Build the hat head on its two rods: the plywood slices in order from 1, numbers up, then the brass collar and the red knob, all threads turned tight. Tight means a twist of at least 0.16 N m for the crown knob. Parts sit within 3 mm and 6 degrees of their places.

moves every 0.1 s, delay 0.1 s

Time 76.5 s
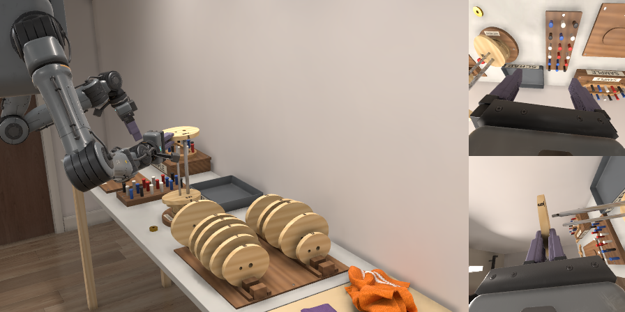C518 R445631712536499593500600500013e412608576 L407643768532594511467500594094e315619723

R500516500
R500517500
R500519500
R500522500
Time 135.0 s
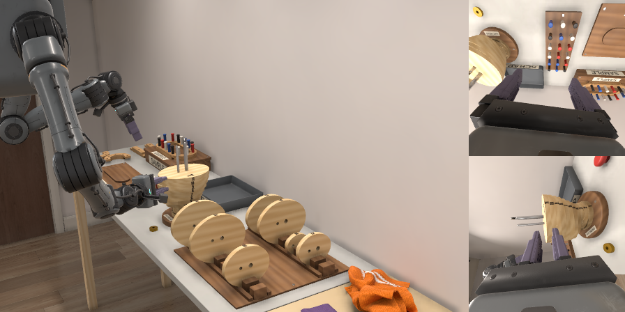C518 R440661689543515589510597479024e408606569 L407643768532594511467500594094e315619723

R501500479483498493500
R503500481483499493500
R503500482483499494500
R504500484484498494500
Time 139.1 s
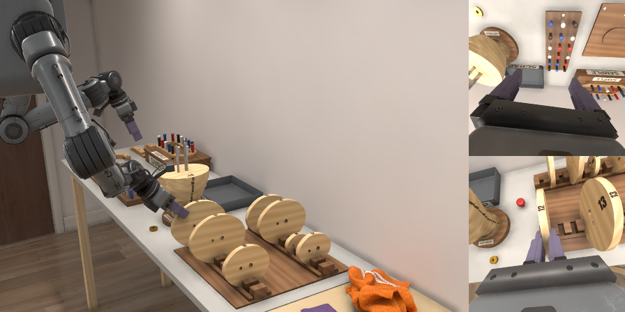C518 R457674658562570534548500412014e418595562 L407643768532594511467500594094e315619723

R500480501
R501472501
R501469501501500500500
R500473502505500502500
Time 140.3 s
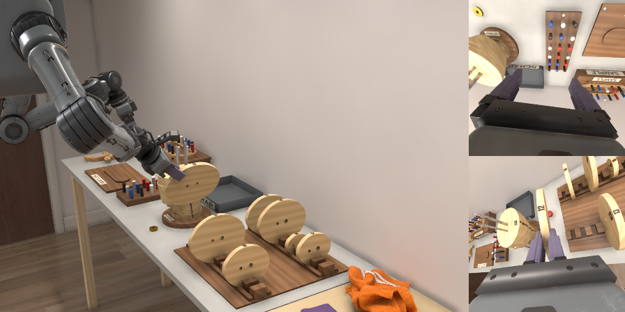C518 R456644664548565558545539419013e421575548 L407643768532594511467500594094e315619723

R498473510517500508500
R498476512516500508500
R499478513516500508500
R499480514516500508500
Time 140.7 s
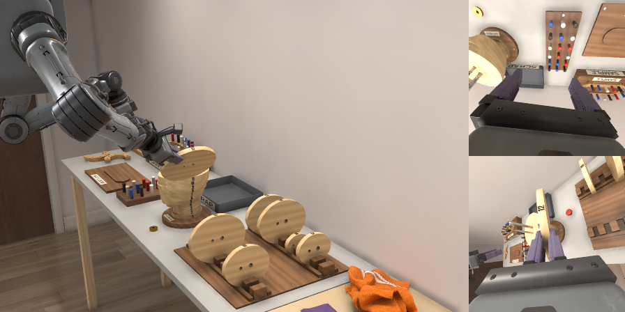C518 R454632668540555573538562432013e421568545 L407643768532594511467500594094e315619723

R498483515516500508500
R498486516517501508500
R497488517517501508500
R497490518516500508500e503512507
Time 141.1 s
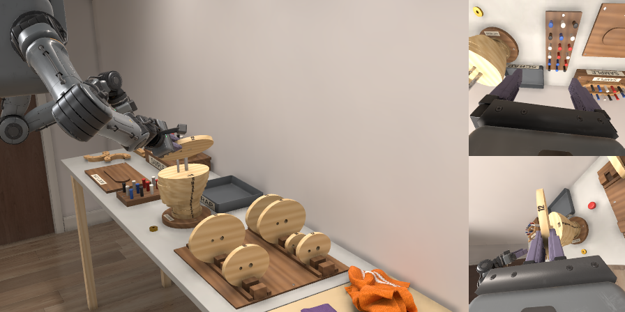C518 R453625675534541585528582449013e421569545 L407643768532594511467500594094e315619723

R498492519516500508500e504515510
R498494522517500508500
R496498525517500508500
R496503532516500508500
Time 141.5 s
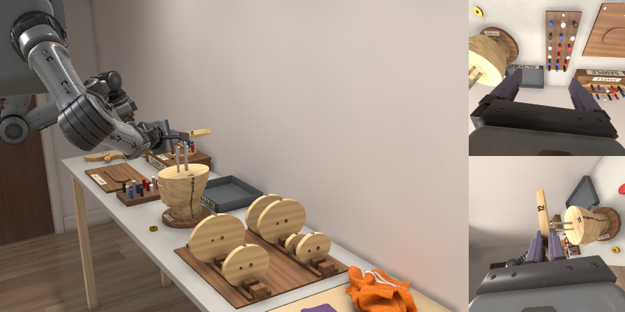C518 R452621683529524593516594471013e422576549 L407643768532594511467500594094e315619723

R496507539515500507500
R495511542513500506500
R495513539510500505500
R497512529506500503500
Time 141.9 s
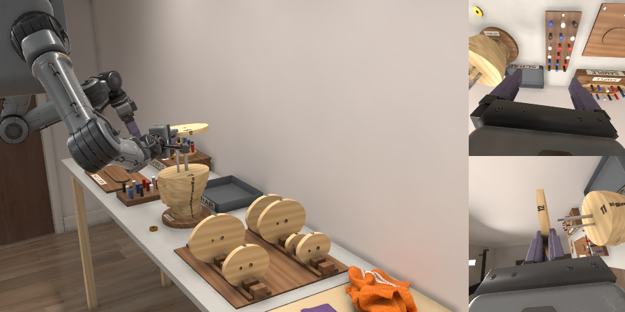C518 R449624699527506596504600492013e421593562 L407643768532594511467500594094e315619723

R498508518504501502500
R499504510
R499502506
R500501502501500500500
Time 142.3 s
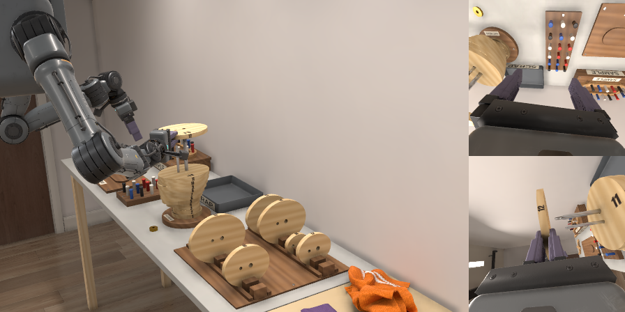C518 R448628709528501596500600499013e420601571 L407643768532594511467500594094e315619723

R500500500
hold
hold
hold
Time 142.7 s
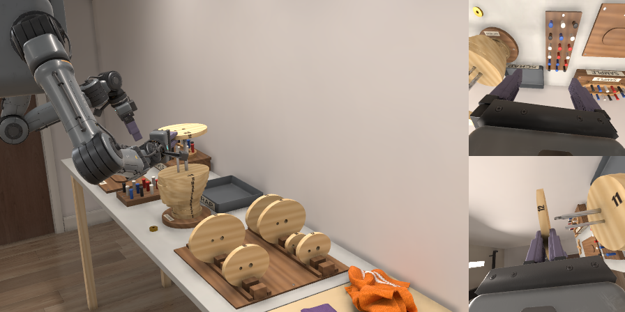C518 R448629709528501596500600499013e420602572 L407643768532594511467500594094e315619723

hold
R500506501501500500500
R500512502
R499514501
R500515500501501499500
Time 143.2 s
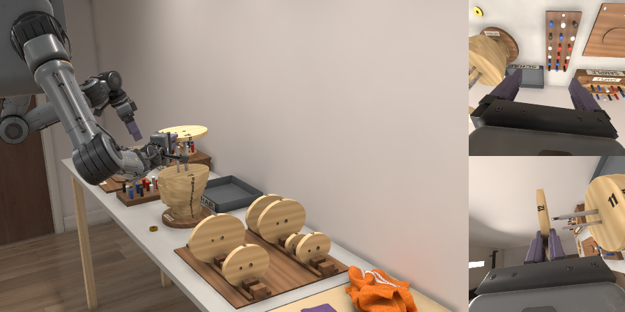C518 R448631710528500596500600500013e419603573 L407643768532594511467500594094e315619723

R500516500
R499516500
R500518500
R501522500
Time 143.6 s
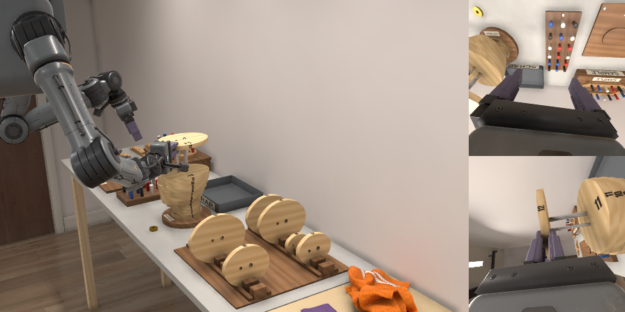C518 R448638710529499596500600500013e417605575 L407643768532594511467500594094e315619723

R500528501e499507511
R500534501e498509514
R500530500e495509513
R500523501500500501511
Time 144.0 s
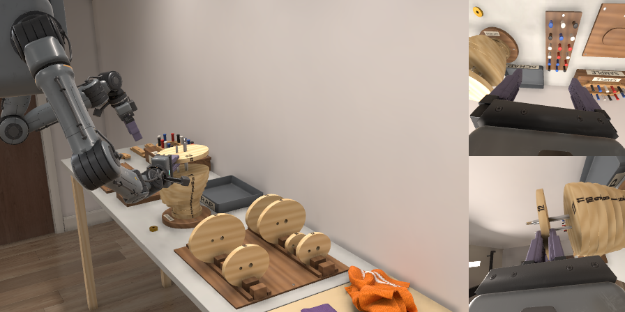C518 R448650710528499596501600501013e416608580 L407643768532594511467500594094e315619723

R500513500
R500506501
hold
R501501500
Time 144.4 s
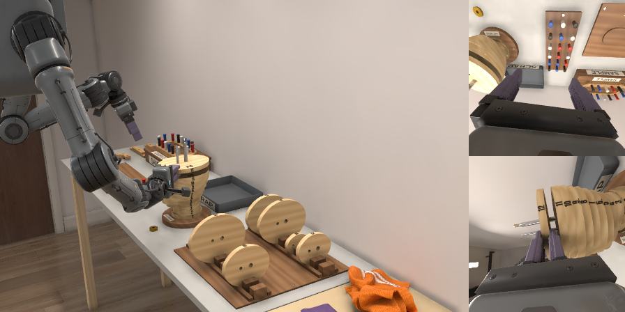C518 R448657710528500596500600500022e414611583 L407643768532594511467500594094e315619723

hold
hold
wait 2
R499500495
R497500489
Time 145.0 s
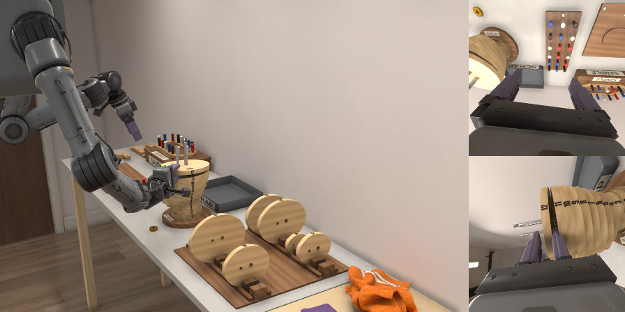C518 R448657710528500596500600501025e414611583 L407643768532594511467500594094e315619723

R494500482
R492500478499500500500
R494500473497500498500
R498501470495500497500
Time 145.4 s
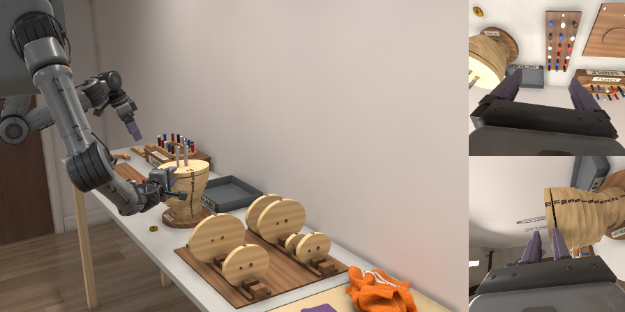C518 R446657701528501596500600499024e413608578 L407643768532594511467500594094e315619723

R502502467491500496500
R506503465488500494500
R508503463486500492500
R507502463484499492500
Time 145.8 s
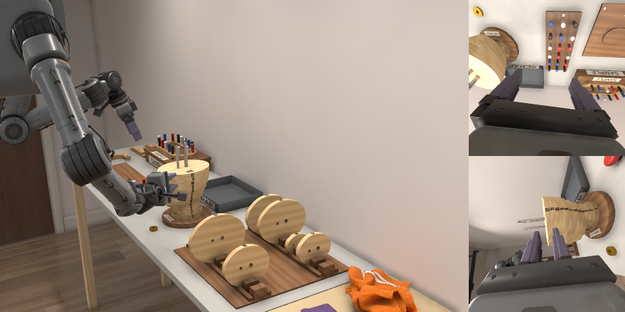C518 R448658686529512595509598485024e414600566 L407643768532594511467500594094e315619723

R507502466484499492500
R508502468484500492500
R507501471484500492500
R506501472484500492500
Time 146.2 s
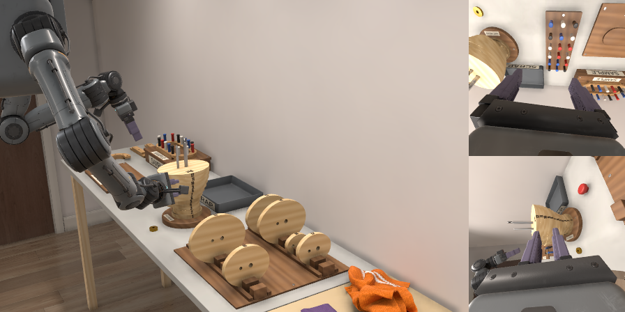C518 R451659672532531590521590462024e417588555 L407643768532594511467500594094e315619723

R507501475484500492500
R506501477484500492500
R506501478485500492500
R506500478485500492500
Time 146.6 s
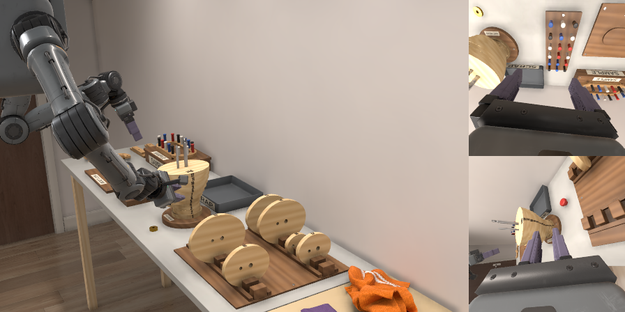C518 R454659661537547580532575442024e418579549 L407643768533594511467500594094e315619723

R507500478484500492500
R507501478484500492500
R507502477484500492500
R506503477484500492500
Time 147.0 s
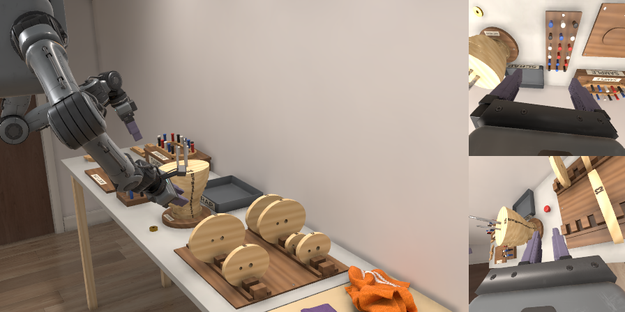C518 R458660651544559568541554427024e418572545 L407643768532594511467500594094e315619723

R507505476484500492500
R507507476484500492500
R508508475484500492500
R508509475484500492500
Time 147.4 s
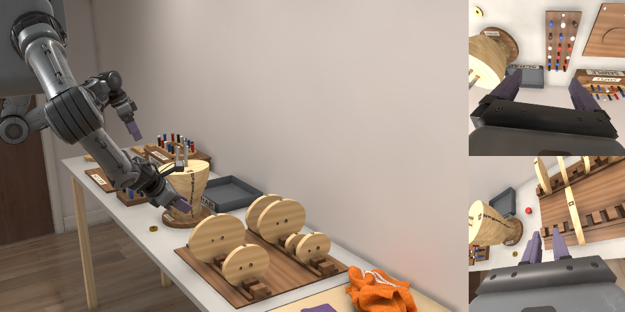C518 R461662640552567553547529416024e417569543 L407643768532594511467500594094e315619723

R508510476485500492500
R507510479487500493500
R506508484490500495500
R504505490494500496500
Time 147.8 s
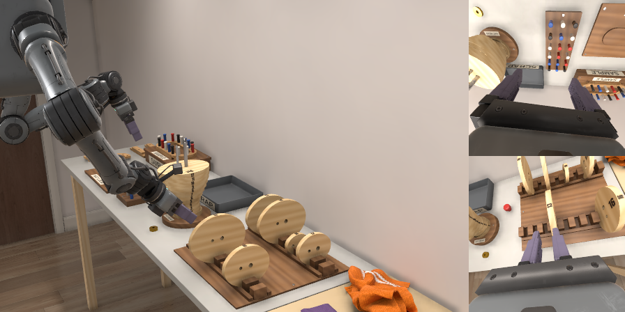C518 R465666631560570538549506413024e416570543 L407643768532594511467500594094e315619723

R502504494497500498500
R501502497498500499500
R500501499
R500500500
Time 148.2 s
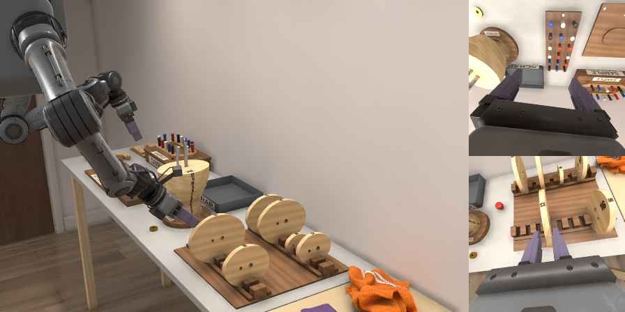C518 R466667628562570535549500413024e416571543 L407643768532594511467500594094e315619723

hold
hold
hold
R503504502e505503504
R507509505500501500500
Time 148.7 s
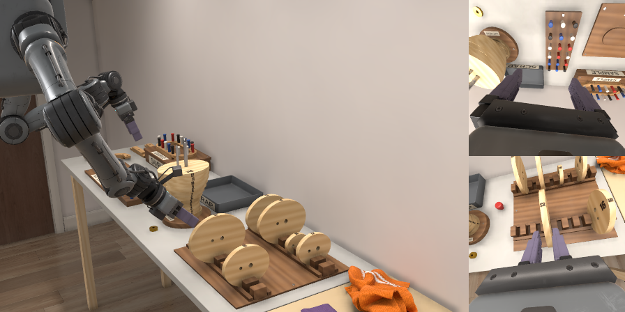C518 R466668628562570535549500413024e416571543 L407643768532594511467500594094e315619723

R512513507
R513515507
R511512505
R508508504
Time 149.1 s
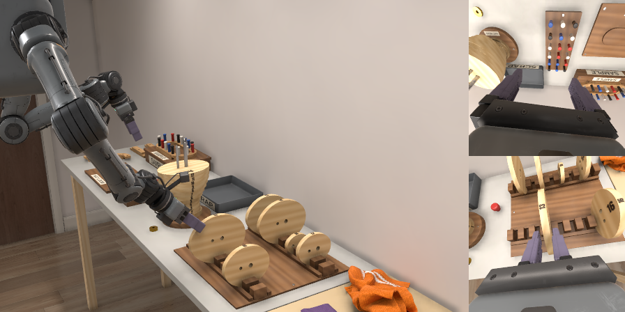C518 R471673631562570534548500412024e418575547 L407643768532594511467500594094e315619723

R504505502
R501501501500500501500
hold
R500500499500500500476
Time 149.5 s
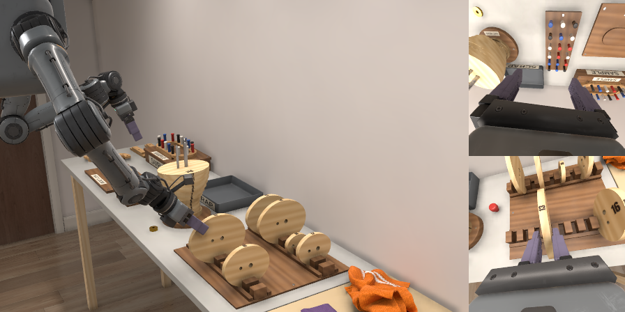C518 R472675632562571534548500412024e419577549 L407643768532594511467500594094e315619723

hold
hold
hold
hold
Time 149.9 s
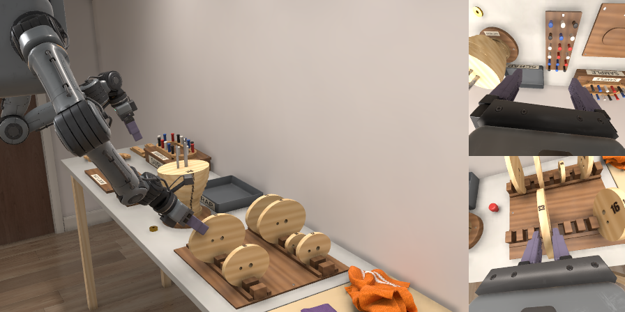C518 R472675632562571534548500412018e419577548 L407643768532594511467500594094e315619723

hold
R500498500
R500490500
R500480501
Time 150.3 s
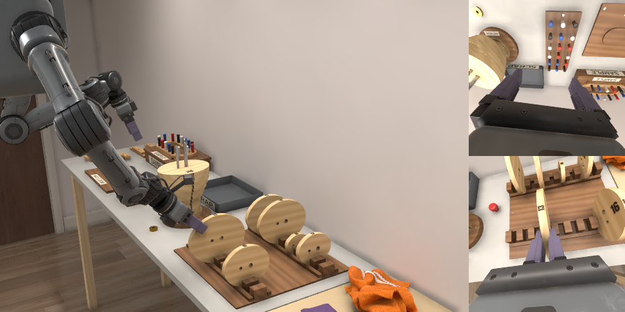C518 R472674632562571534548500412014e419577548 L407643768532594511467500594094e315619723

R501469501501500500500
R500461502504500501500
R499456503509500504500
R498455505513500506500
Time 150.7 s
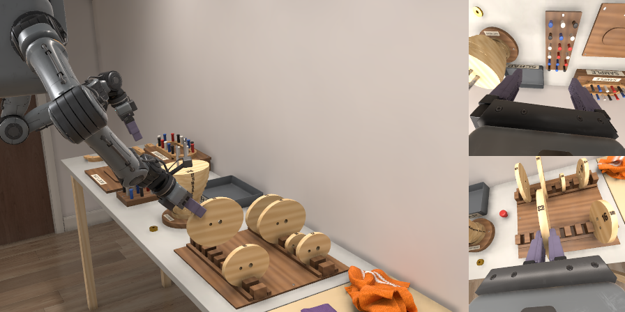C518 R472660633560571537548505413013e419569544 L407643768532594511467500594094e315619723

R498454507515500507500
R498452509516500508500
R498453510516500508500
R497456511516500508500
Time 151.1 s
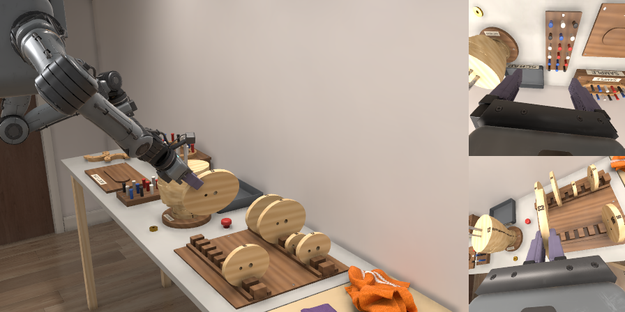C518 R470640636552568552546530416013e417552538 L407643768532594511467500594094e315619723

R496461515517500508500
R494466520517500508500
R494471525516500508500
R493477529516500508500
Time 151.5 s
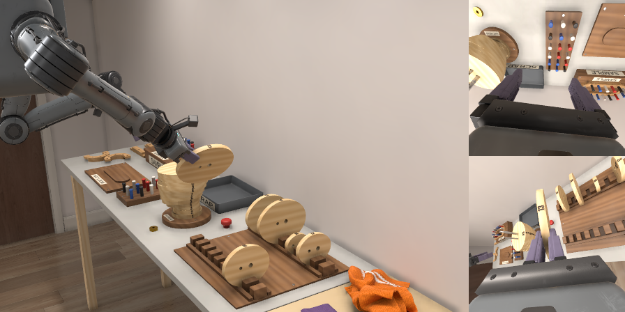C518 R468623643543560568540555427013e414543536 L407643768532594511467500594094e315619723

R491483533517500507500
R490488538517500507500
R489494542516500508500
R488498546516500508500
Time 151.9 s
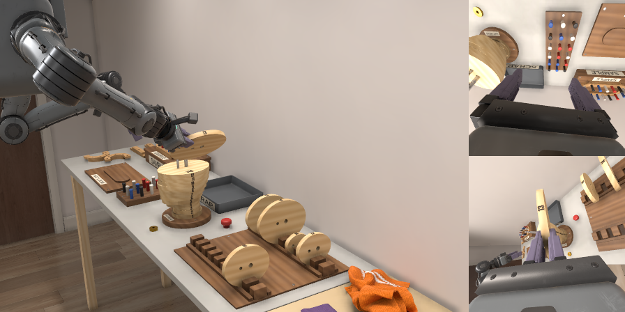C518 R463617658536547581532575442013e417548537 L407643768532594511467500594094e315619723

R487502548516500508500
R487504549517500508500e515546523
R487505549517500508500e514546527
R487506549516500508500
